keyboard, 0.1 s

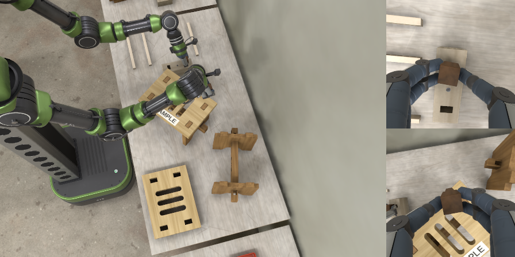R 71 1229 641, 37 92 12, 21 5 -98, 17, tips 0 -16 144, 12 18 146, -12 19 146. L -23 1443 895, 21 98 5, 25 0 -97, 18, tips 0 16 144, 12 -18 146, -12 -19 146. Base. Camera 1535, 1 93 36, 100 -1 0

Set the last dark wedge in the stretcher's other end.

R> x15 L> r11 x15
